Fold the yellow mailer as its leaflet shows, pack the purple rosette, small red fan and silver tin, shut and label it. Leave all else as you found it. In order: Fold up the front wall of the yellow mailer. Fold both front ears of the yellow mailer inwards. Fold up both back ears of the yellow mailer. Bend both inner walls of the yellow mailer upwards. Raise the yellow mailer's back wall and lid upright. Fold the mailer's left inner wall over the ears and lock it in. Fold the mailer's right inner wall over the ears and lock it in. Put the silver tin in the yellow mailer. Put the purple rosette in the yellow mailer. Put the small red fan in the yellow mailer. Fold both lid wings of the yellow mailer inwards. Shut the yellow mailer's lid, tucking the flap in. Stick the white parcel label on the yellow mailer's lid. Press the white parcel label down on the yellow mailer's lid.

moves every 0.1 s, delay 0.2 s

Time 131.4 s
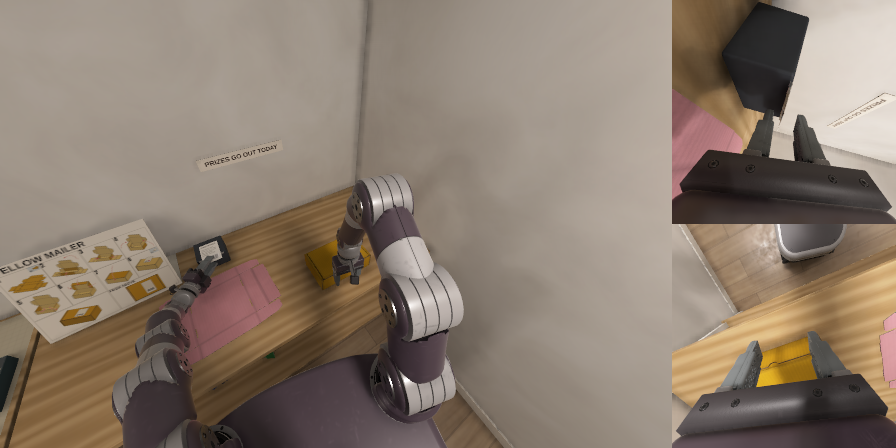C545 R507677359500600500406500466065e517559325 L367693393514509599494401510030e394643296

R491469550507453501460 L501499499
R491470550507453500475
R490470550508452499500
R490470550510453498500 L501497498
R491472546510457498500e500504506 L499482490499500499500e491467504
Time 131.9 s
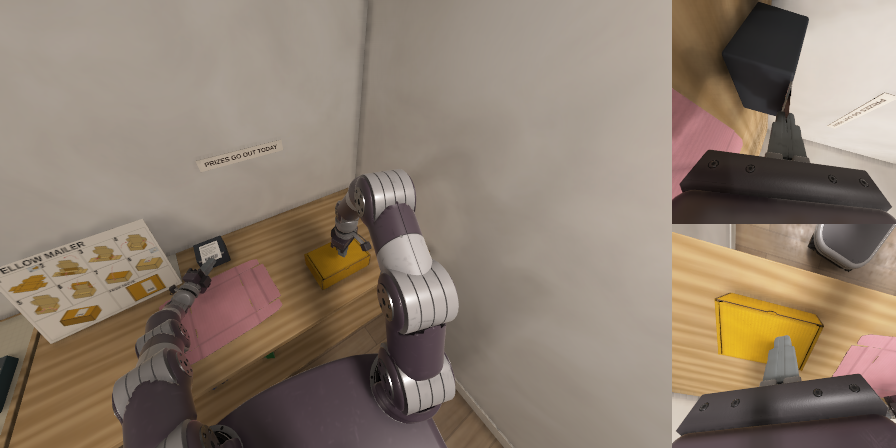C545 R503663381495599509452505413000e518558327 L367693393514509599494401510000e394644296

R493474542509461497500 L498465481
R493473541510460496500 L509459478499500500500
R492472545511457495500 L530465481499501500500
R493477538510465496500 L547472489499501499500
R498489519505483498500 L557480498499501499500
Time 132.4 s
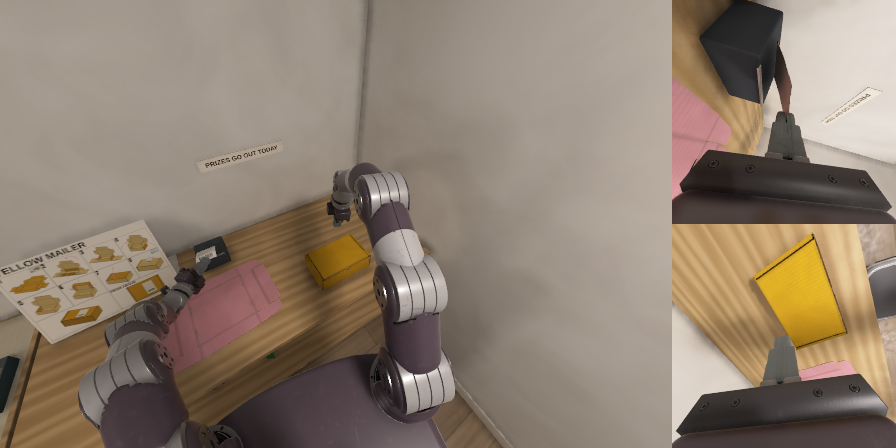C545 R498650406489598519529521407000e519563333 L369681386513511599493401512000e391624297

R501497504502495500500 L562483503
L563483504500502500500
R500499498 L563483504
L563484504499501499500
L563485504
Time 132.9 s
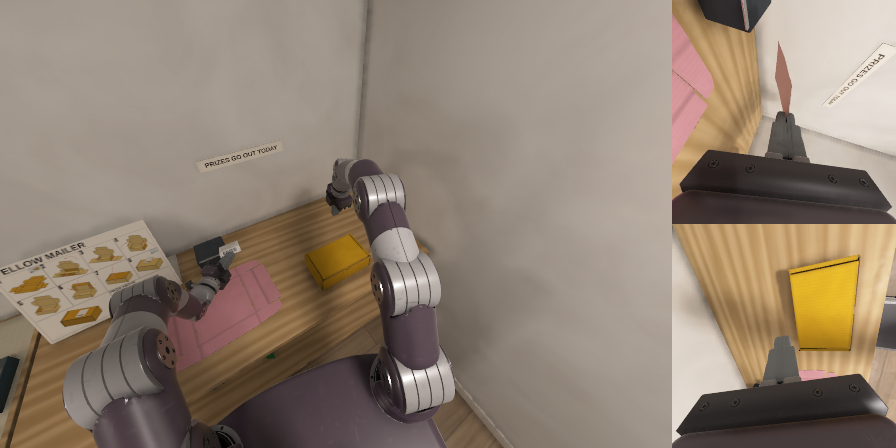C545 R496645413486597522551526418000e518566337 L402670386515512598492401513000e408601303

L562485504
L562485504500501499500
L562488504
L562492504
L562495504499501500500
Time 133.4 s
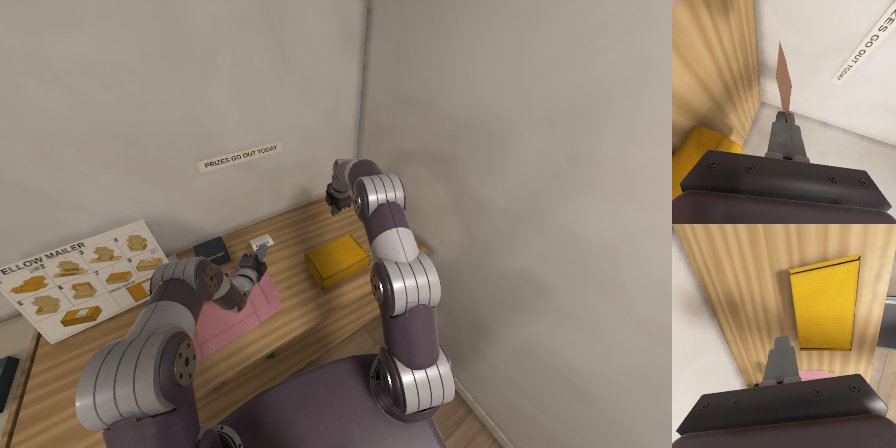C545 R496645413486597522551526418000e518566337 L432663388515513598491401515000e426592306

L562498505
L562501505500501499500
L562505505499501499500
L561508506
L561510506
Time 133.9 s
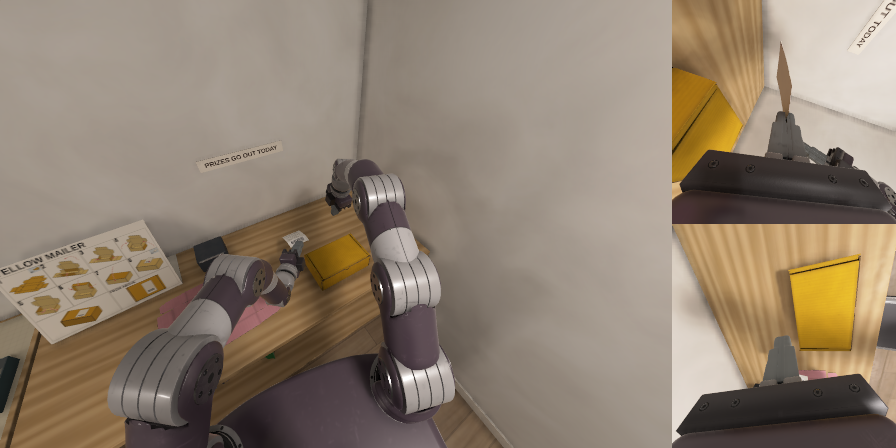C545 R496645413486597522551526418000e518566337 L469663391516515598491402516000e455592307

L561511505499500499500
R500509498 L560510505
R500528498 L560510505
R499541499 L546508504
R499543499 L522503502499501500500
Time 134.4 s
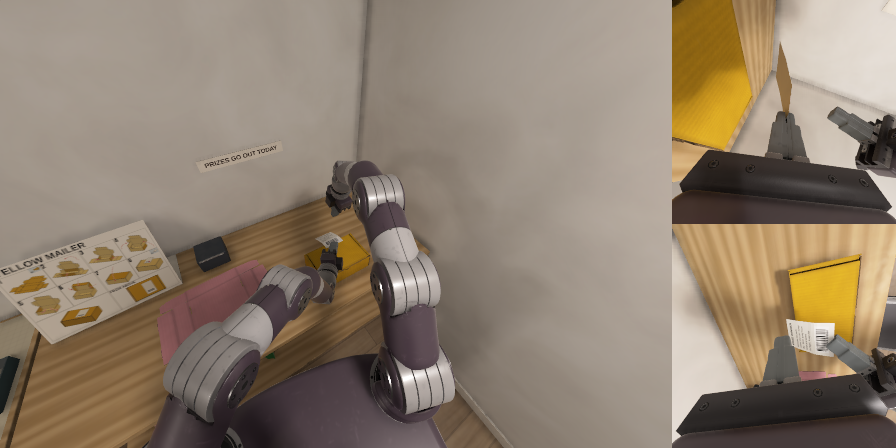C545 R496649414486597522551526418000e517567337 L499669395516516597490402517000e472600306

R498533498
R498517498 L497498499
R499504498
hold
hold
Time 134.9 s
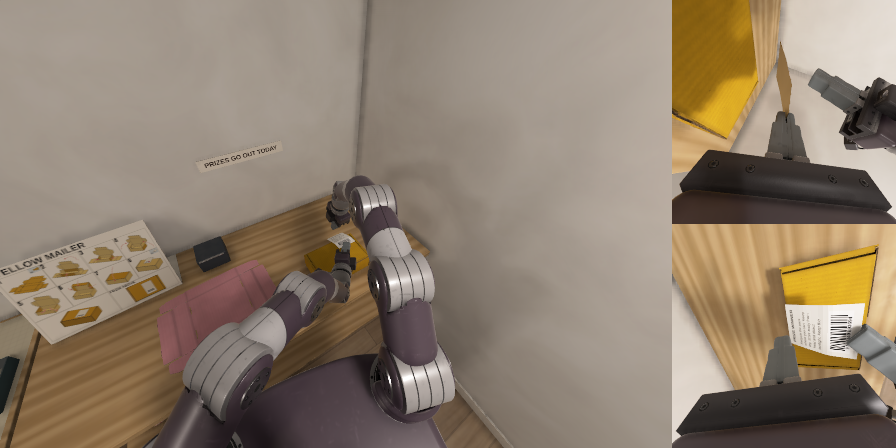C545 R496666413486597522551526418000e517575342 L508671395517516597490402518000e479604305

hold
hold
hold
hold
R498498498 L498499498
hold
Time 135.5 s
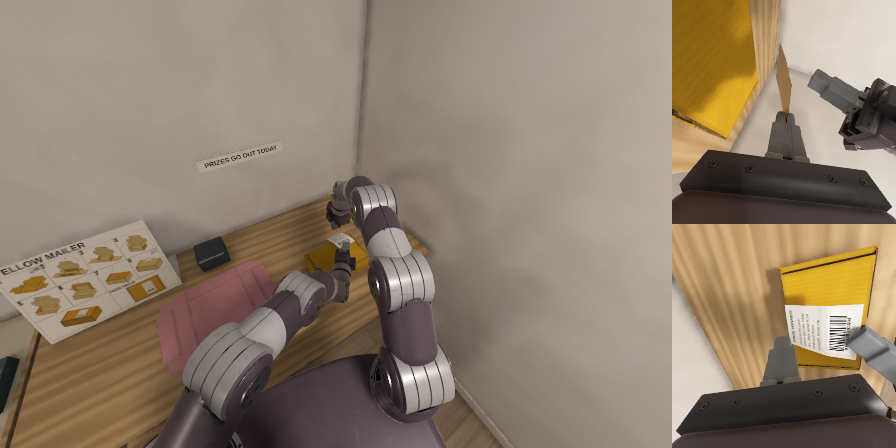C545 R496665413486597522551526418000e516575342 L508671396517517597490402518000e478604305

hold
L499498499
hold
R500500498 L499500498
R499511495497500498500 L500514493499499499500
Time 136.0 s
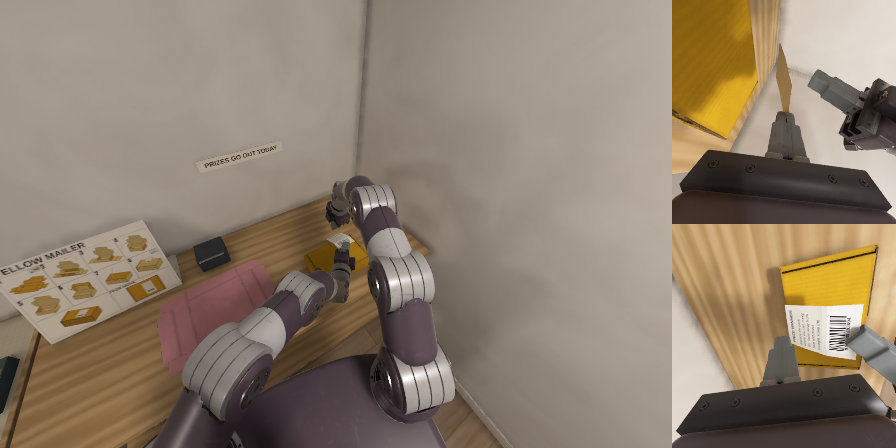C545 R496665413486597522551526418000e516575342 L507670396517516597490402518000e478604305

R499526493493500496500 L500530487498499498500
R499534493492500495500 L501536487495499497500
R499534493493500495500 L502533490493500496500
R500531492494500495500 L503525493493500495500
R501527493495500497500 L502518494492500495500
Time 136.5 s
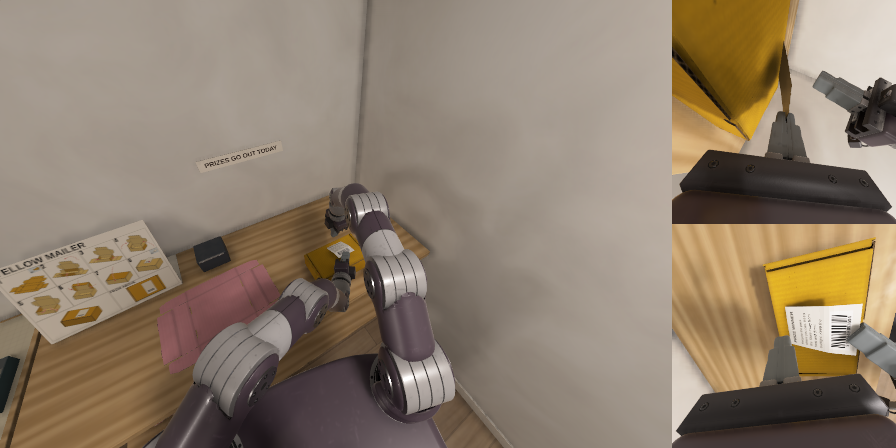C545 R496677411492599512552515416000e514583345 L508683392516521596486404523000e480611304

R501524494497500498500 L501509496495500496500
R501523495498500498500
R501518497
R500512498
R500507499500500500500
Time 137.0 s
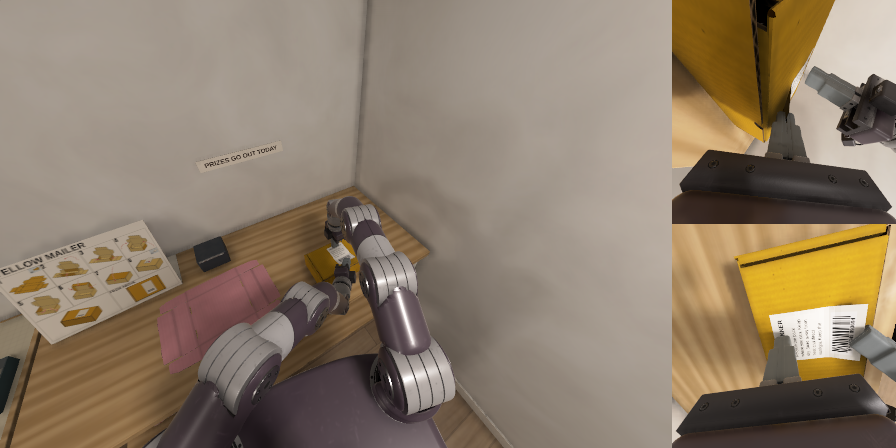C545 R496691409497600505553506415000e512596349 L509690390518528594480407531000e480614304

R499508499 L500498499500500500500
R499508499
hold
hold
R499509499 L500497499500500500513
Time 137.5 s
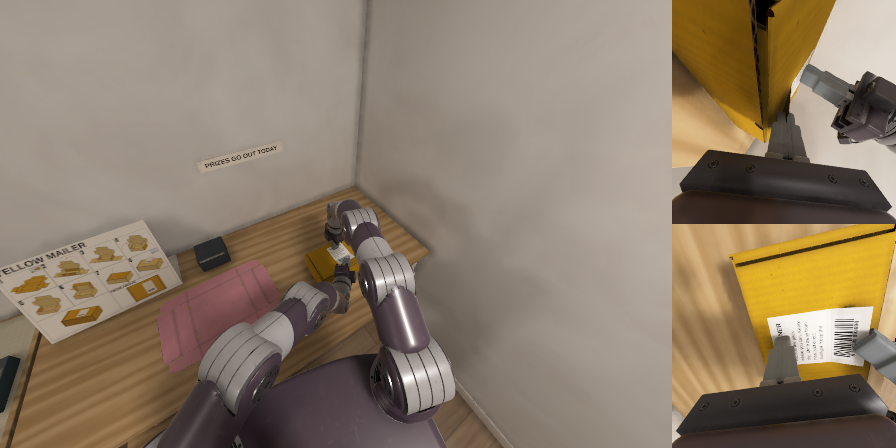C545 R496693410497600504553505415000e512599350 L508690391518529594481407532000e480614305

L500495499
R499510499 L500495499
L500499494
L498494477
L494489458
L492486452
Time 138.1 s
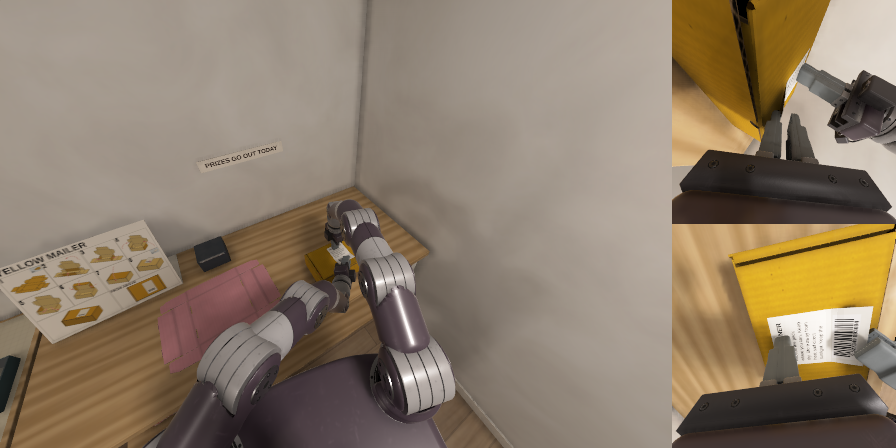C545 R496693410497600504553505415000e512599351 L508689391517529594481407532013e480613306

R500508498 L491488455
R500502498 L493493472
R501495496
R508492485 L499499499501500500500
R515492474
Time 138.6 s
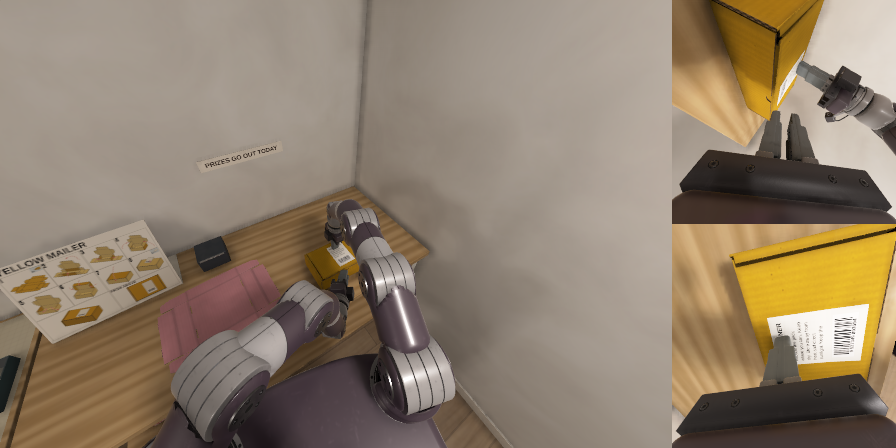C545 R496693410497600505553506415000e512599350 L505683370518529594481407533013e482601298

R513498476
R506505487
R501510496
R500511499
R500510500
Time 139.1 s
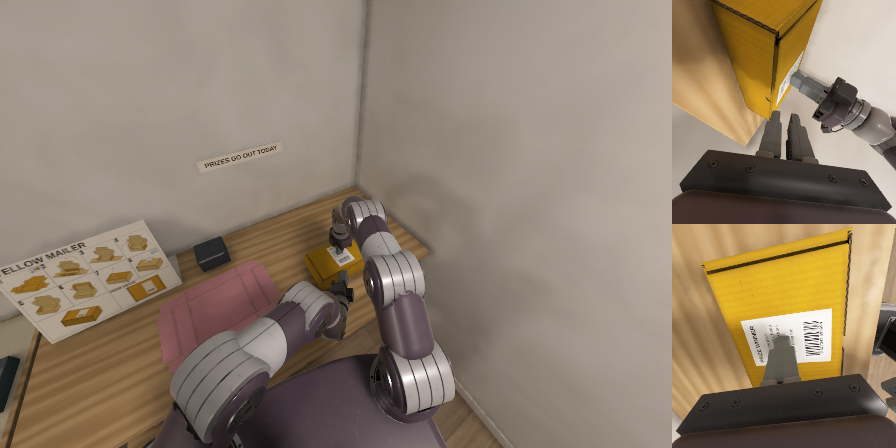C545 R501693401497600505553506415000e514590347 L505683369518529594481407532013e482601297

R500509500
R500502500
R501495497
R508492486
R514492475
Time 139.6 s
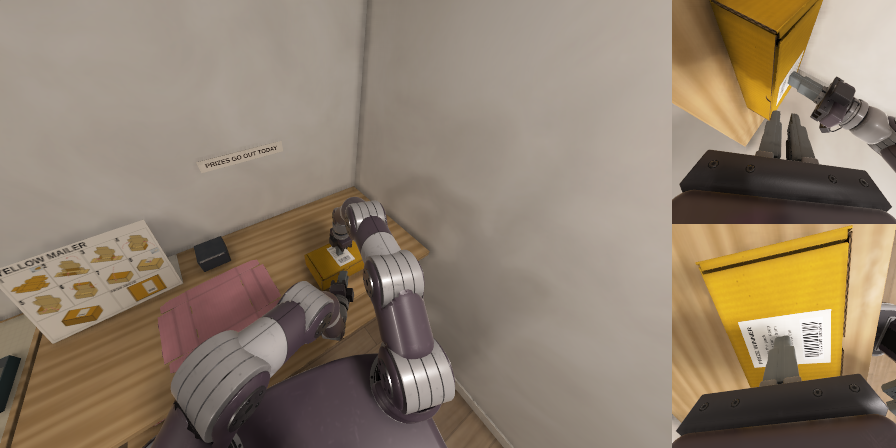C545 R501693401497600504553505415000e515590347 L505683369518529594481407532013e482601297

R512499477
R506506488
R501511497
R500511500
R500511500
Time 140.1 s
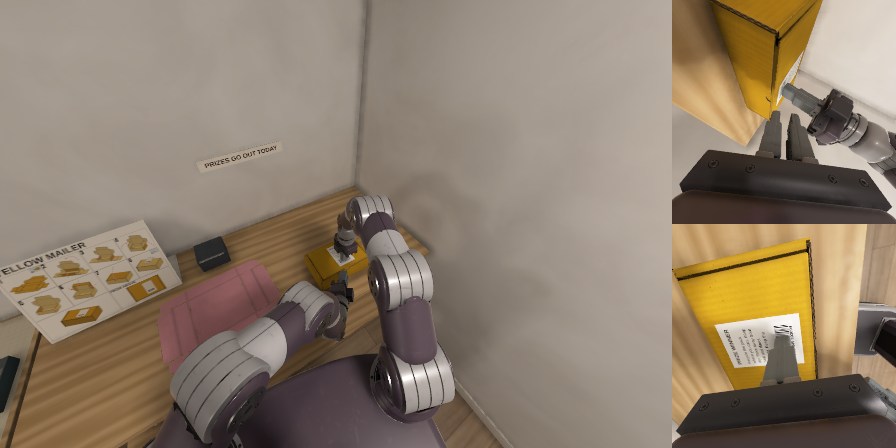C545 R506693393497600505553506415000e517584345 L505683369518529594481407532013e482601298

R500509500
R500501500
R500493500 L500500501
R500492500
hold
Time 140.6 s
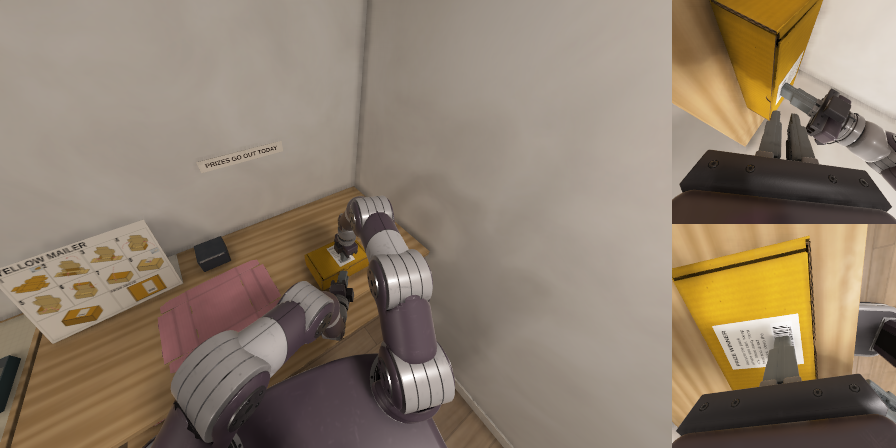C545 R506693393497600504553505415000e517585345 L505683369518529594481407532013e482601298

R499497497
hold
hold
hold
R499499500
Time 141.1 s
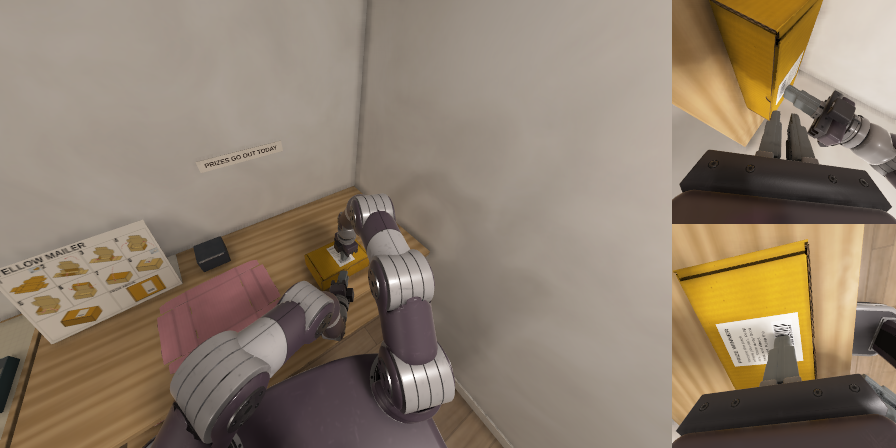C545 R506691393497600504553505415000e517583344 L505683369518529594481407532013e482601297

R500499500 L500500499
hold
hold
R499499499
hold
